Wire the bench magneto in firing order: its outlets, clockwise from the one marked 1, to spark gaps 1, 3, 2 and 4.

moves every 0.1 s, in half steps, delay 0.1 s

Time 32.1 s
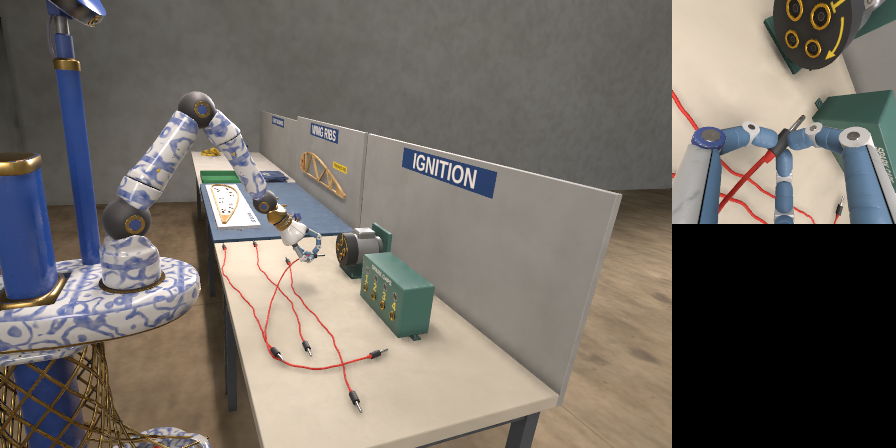C517 R492626567564574521562466430014t500484632i511506631m487508632e410516534

R517536588502494498500t500508495i496498498m509490492
R529534571
R535526550500498498500m509490491
R533518530t500509494i499499500
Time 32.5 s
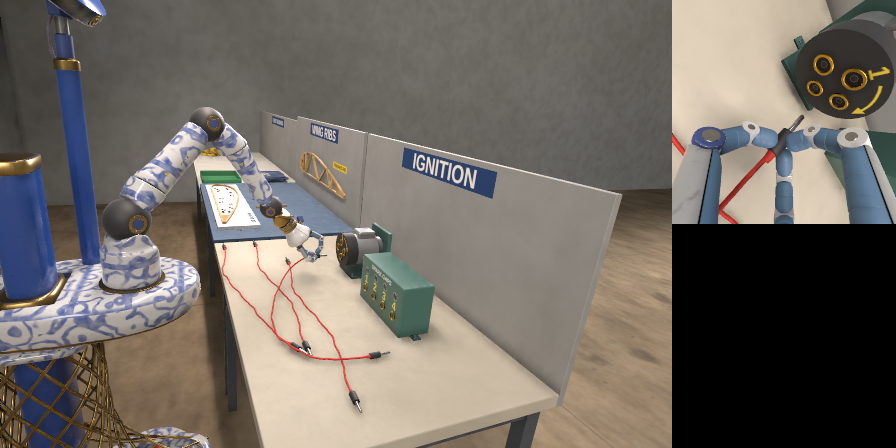C517 R497633585564574524565466431012t500484632i509505629m487508632e412526546

R521508510
R508502501t500507495i501501502m507491493
Rt500506496i503502503m506492494
hold
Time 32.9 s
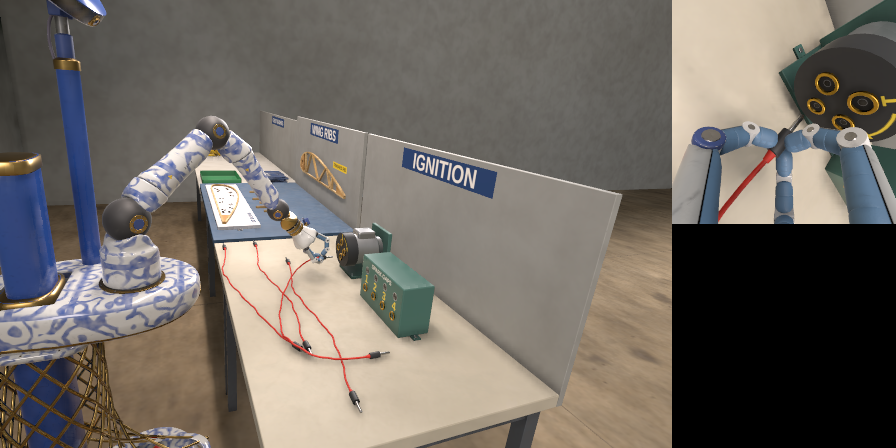C517 R500635587564573524565466432012t500484632i509505630m487508633e414528548

Ri501501501
hold
hold
hold
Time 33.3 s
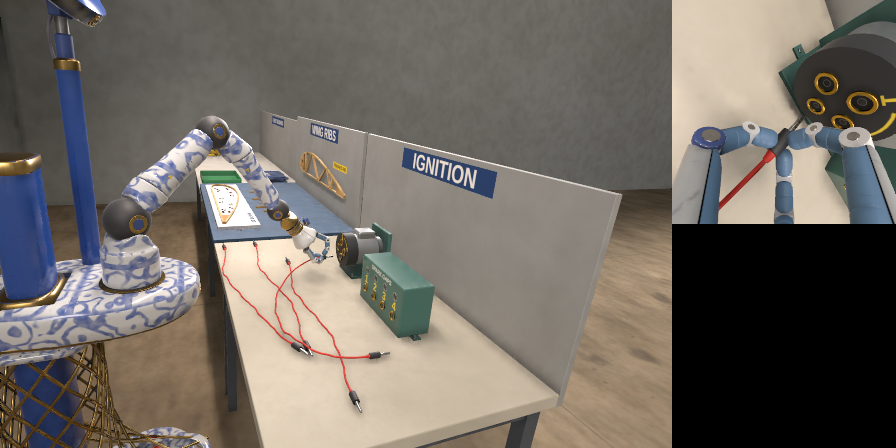C517 R500635587564573524565466432014t500484632i511506631m487508632e414528547

hold
R512500497497506508500i499499499
R526500499495510512500
R531496509497506508500t500507496m507492494
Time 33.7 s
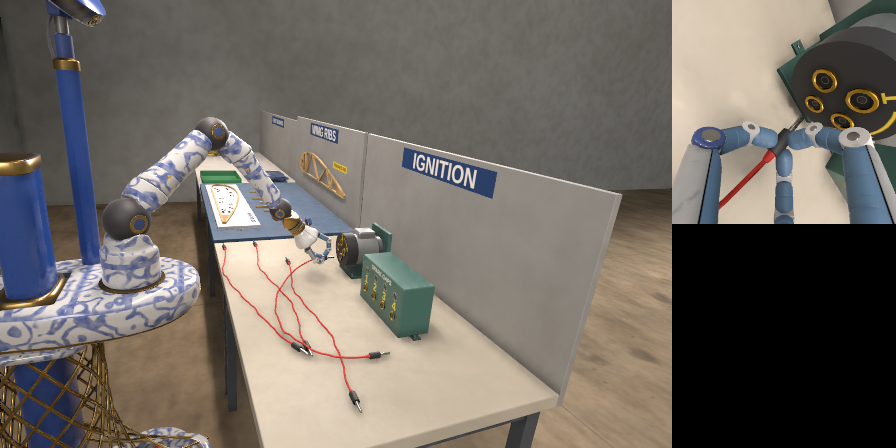C517 R503635587561576520564467430014t500484632i511506631m487508632e411531552

R531496511t500506496m506492494
R525500507
R519500506500500496500
R512502505506500485500
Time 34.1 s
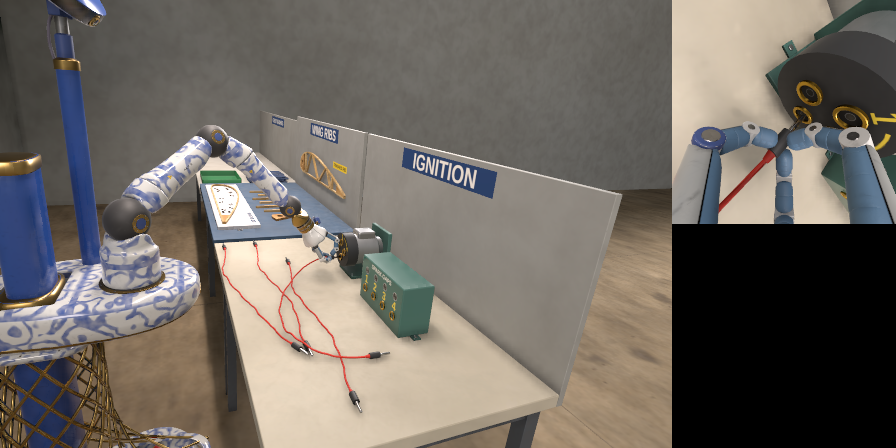C517 R508635589561577520563468430013t500484632i511506630m487508632e411536556

R510502503511498473500
R506498501514498465500t500507496m507492494
R504496504514496463500i496498497
R501496506514496465500t500506496i497499498m506493494
